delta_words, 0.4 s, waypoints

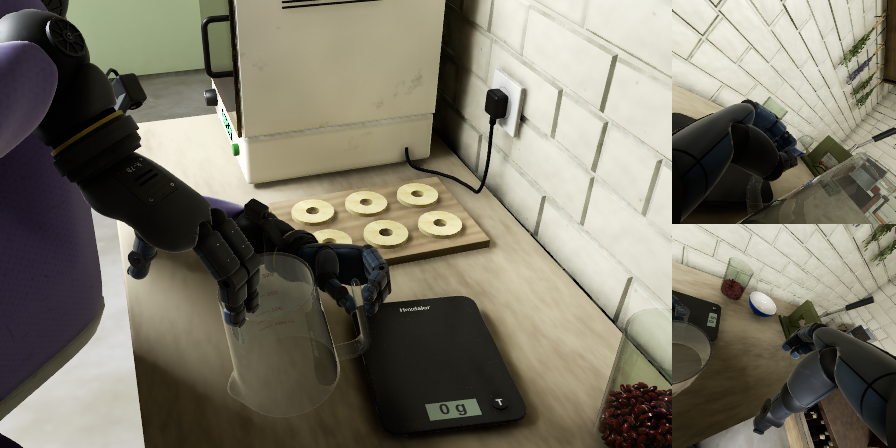R -116 373 464, 0 100 0, 89 0 -46, 83, tips 17 -11 104, 26 92 107, 7 92 107. L 33 523 626, 20 5 -98, -97 15 -20, 3, tips 17 -29 105, 26 -48 106, 7 -48 106. Camera 655, 1 56 83, 100 -1 0

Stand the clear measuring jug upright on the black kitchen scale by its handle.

R right 0 tipaway 0 L right 28 up 66 near 9 tipaway 15 cw 1 tipright 21 close 3t505467481i500524484m500514493
